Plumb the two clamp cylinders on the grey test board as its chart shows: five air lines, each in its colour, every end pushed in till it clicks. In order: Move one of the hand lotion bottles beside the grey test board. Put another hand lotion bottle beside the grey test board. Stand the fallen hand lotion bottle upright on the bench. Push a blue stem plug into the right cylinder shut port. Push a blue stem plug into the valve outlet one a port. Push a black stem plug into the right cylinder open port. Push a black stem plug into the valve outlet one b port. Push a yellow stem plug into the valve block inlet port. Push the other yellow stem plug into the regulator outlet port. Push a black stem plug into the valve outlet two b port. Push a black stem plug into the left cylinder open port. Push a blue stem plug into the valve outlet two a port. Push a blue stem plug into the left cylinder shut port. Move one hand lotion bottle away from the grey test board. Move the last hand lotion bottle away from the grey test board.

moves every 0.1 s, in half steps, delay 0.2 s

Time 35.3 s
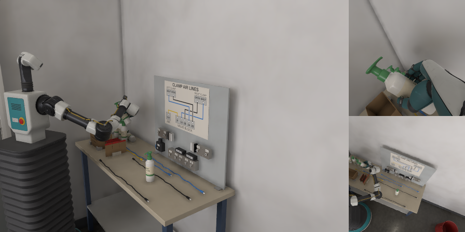C515 R403628760427550546549491587043t514515624i521574625m504573625r488573622l472572609e391625645

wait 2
B500499500
B499497499
B498494498
B497491498
B497489497
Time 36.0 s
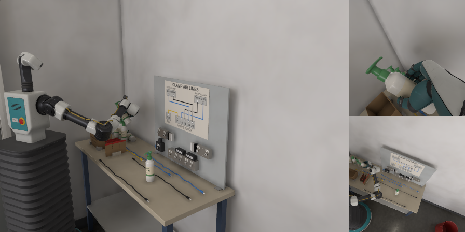C515 R404628760427550546549491587043t514515624i521574625m504573625r488573622l472572609e392625644

B496487497
B495484496
B495482495
B494480494
B493477494
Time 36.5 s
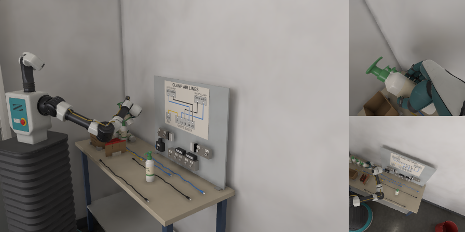C515 R410628753428550547550491586043t514515624i521574625m504573625r488573622l472572609e397625638

B492475494
B492473493
B491471493
B491469492
B490467491
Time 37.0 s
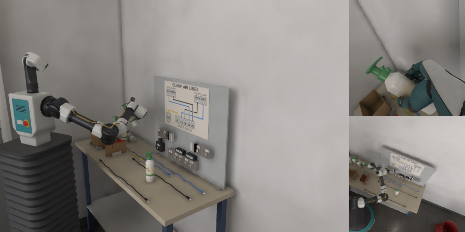C515 R422628741429550549552491585043t514515624i521574625m504573625r488573622l472572609e407625626

B490466491
B489464491
B489463490
B488461490
Rt500533491i499484497m501491498r500495499 B487459489
